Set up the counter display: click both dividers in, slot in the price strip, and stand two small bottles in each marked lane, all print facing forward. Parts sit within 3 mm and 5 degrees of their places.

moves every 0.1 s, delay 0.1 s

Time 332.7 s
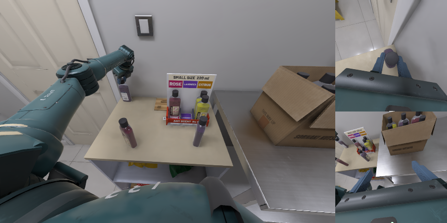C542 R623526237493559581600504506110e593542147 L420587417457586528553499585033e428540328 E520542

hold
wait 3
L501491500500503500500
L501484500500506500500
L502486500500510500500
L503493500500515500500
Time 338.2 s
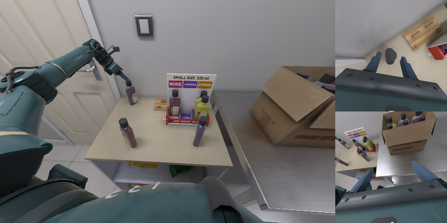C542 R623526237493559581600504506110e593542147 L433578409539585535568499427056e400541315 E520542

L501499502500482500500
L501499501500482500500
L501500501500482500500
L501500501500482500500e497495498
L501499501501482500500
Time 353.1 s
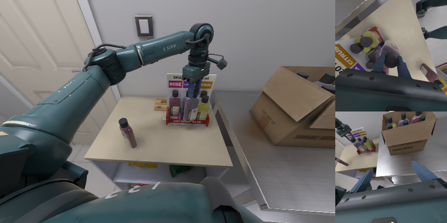C542 R623526237493559581600504506110e593542147 L525568352505600494423500436032e453530328 E520542

L499499510501517500500
L499500512500517500500
L500501515500516500500
L500502516500514500500
L500502514500511500500
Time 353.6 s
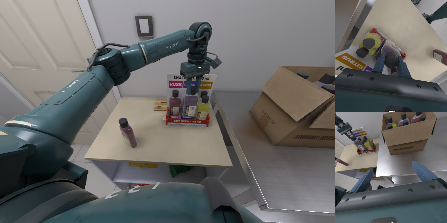C542 R623526237493559581600504506110e593542147 L524569358504600493408501461032e456530328 E520542

L500501508500506500500
L500500502
hold
hold
L501503504501500501500
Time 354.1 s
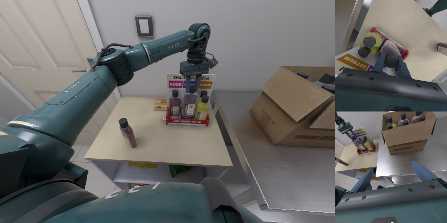C542 R623526237493559581600504506110e593542147 L524570361503600493405501468032e459530328 E520542

L502508507
L502518505500501500500
L500527502
L499527501
L499521500
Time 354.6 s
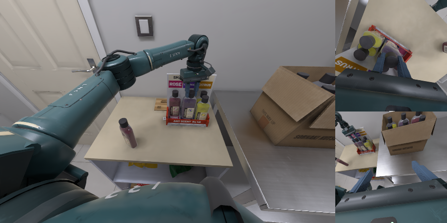C542 R623526237493559581600504506110e593542147 L525579363502600494405500469032e460534328 E520542

L500511499
hold
hold
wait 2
L500501501
L500502502
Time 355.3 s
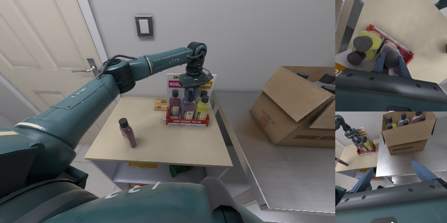C542 R623526237493559581600504506110e593542147 L525583363502600494405500469032e459537328 E520542

L500502501
L500502500500500500513
hold
hold
hold
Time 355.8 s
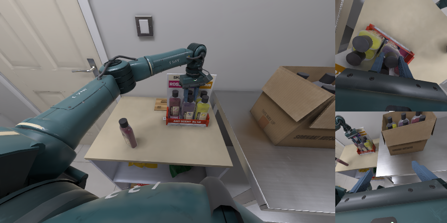C542 R623526237493559581600504506110e593542147 L525585364502600494405500469043e459537328 E520542

hold
hold
L500485501
L498472500500498500500
L490472494498493500500
L480480489496487499511
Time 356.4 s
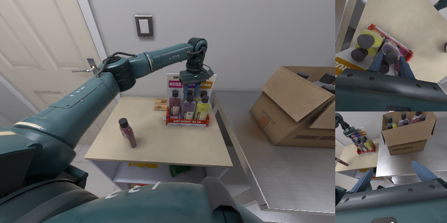C542 R623526237493559581600504506110e592542147 L524577363503600493406500466045e458533328 E520542

L476487488496483498500
L475492486496482498500
L473495484496482498500
L471497484496483498500
L468498483496483497500
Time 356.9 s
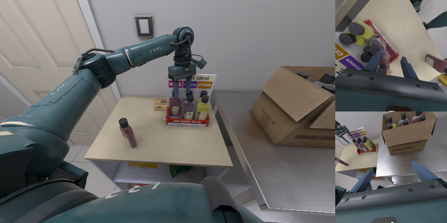C542 R623526237493559581600504506110e592542147 L512571357509599489419500441056e441533329 E520542

L464499481496483497500
L460500479496483497500
L459502478497483497500
L462503480497483496500
L464503482497483496500
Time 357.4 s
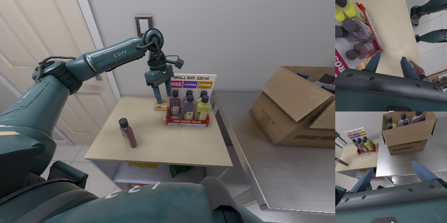C542 R624526237493559581600504506110e593542147 L489571345520597488445501416056e409538321 E520542

L469502484497483496500
L473503486497483496500
L475503487498483496500
L475503488499482496500
L475504488499483496500
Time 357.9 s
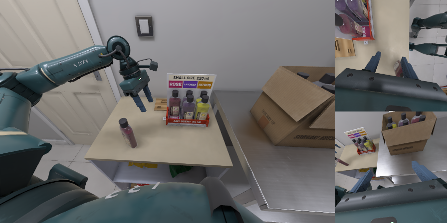C542 R623526237493559581600504506110e593542147 L474573337531595491473500404056e392540309 E520542

L475504488499483496500
L475503488499483496500
L474503488499483496500
L474503488500483495500
L475504489500483495500
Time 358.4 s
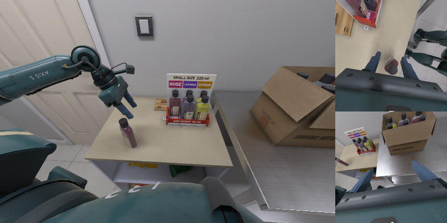C542 R623526237493559581600504506110e593542147 L460575331539592502506500400056e376539289 E520542

L478503490500486497500
L483502492501489498500
L491502496501494498500e495501483
L497501499500498499500
hold
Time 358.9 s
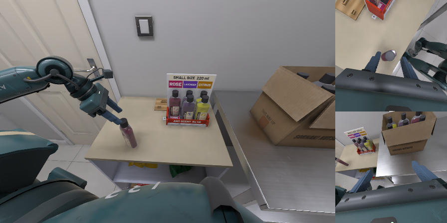C542 R624526237493559581600504506110e593542147 L450576326544589513529500404056e369537270 E520542

hold
L502514501
L504527503
L504526502
L502519501500500501490
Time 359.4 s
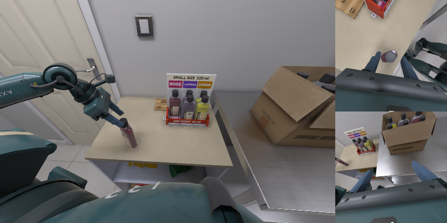C542 R623526237493559581600504506110e593542147 L451583327544589513530499405056e369537271 E520542

L500510500
L500503500500500500500
hold
hold
L500500500500500500460
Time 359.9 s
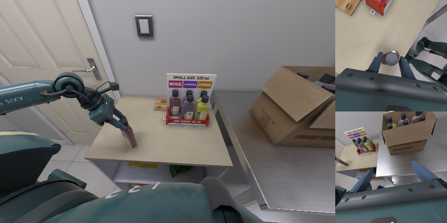C542 R623526237493559581600504506110e593542147 L451587327543589513530500405046e369537272 E520542

L500500500500500500460
L500500500500500500462
hold
hold
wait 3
L505489503500498500500
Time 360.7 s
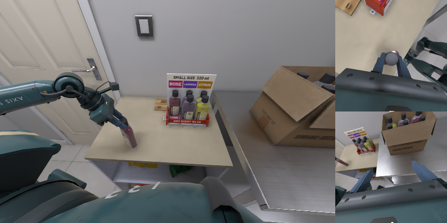C542 R623526237493559581600504506110e593542147 L451587327543589513530500405032e369537272 E520542

L512478508500496500500
L524476517500494500500
L535477524500491500500
L540479528500489500500
L541480528501488499500
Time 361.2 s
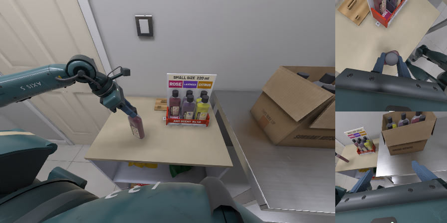C542 R623526237493559581600504506110e593542147 L463577335541590517541499409032e375539286 E520542

L541481527501488499500e534498546
Re499498499 L540481527501488500500e538494543
L541483528500487500500e540492539
L541486528500486499500e543495535
Re502502502 L541492528501484499500e545495530
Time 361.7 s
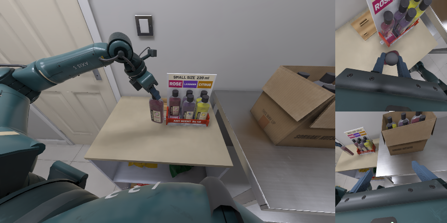C542 R623526237493559581600504506110e592541147 L488566352535589527563499423032e399537315 E520542

L541499527501483500500e547496527
L536504523501486500500e541496520
L529507517500489499500
L515505509500494499500
L504502502
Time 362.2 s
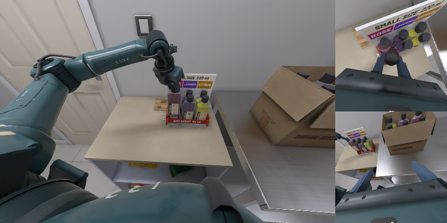C542 R623526237493559581600504506110e593542147 L505568363528589535579499439032e417535325 E520542

hold
hold
hold
L500502505
L501507509500499500500
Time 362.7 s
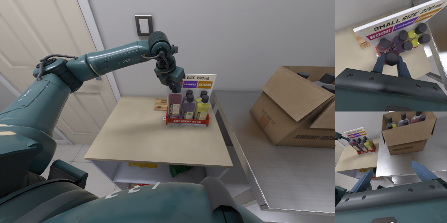C542 R623526237493559581600504506110e593542147 L506568363528589535579499439032e419535325 E520542

L501518507
L500526502
L500526500
L500521500
L500512499
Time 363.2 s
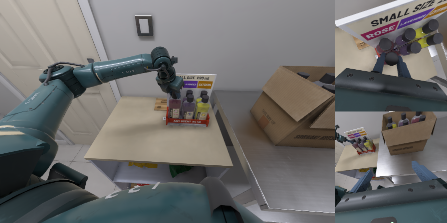C542 R623526237493559581600504506110e593542147 L506580366528589535580499440032e419540325 E520542

hold
hold
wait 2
L499500500
L499501501
L500502501
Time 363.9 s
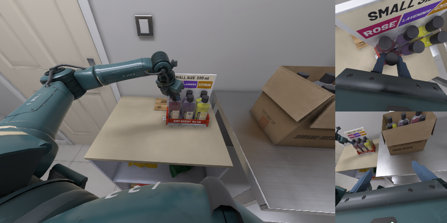C542 R623526237493559581600504506110e593542147 L506582366528589535580499440032e418542325 E520542

L500502500500500500513
hold
hold
hold
hold
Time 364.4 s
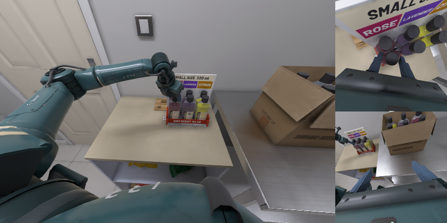C542 R623526237493559581600504506110e593542147 L506583366528589535580499440045e418542325 E520542

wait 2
L498488498
L495475494
L485472487
L475477482500500501535
L468482478
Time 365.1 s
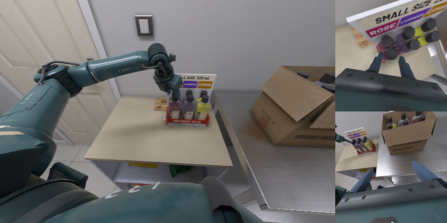C542 R623526237493559581600504506110e593542147 L501573362528589536580499440045e412538323 E520542

L465486476
L469490479500500500500
L476492484
L487496491500500501500
L496499497
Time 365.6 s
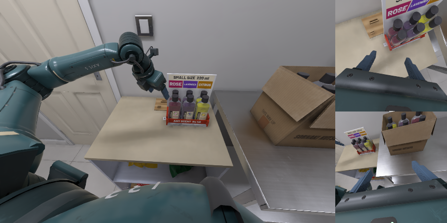C542 R624526237493559581600504506110e593542147 L486567351528589536580500440080e400537315 E520542

hold
hold
hold
hold
hold
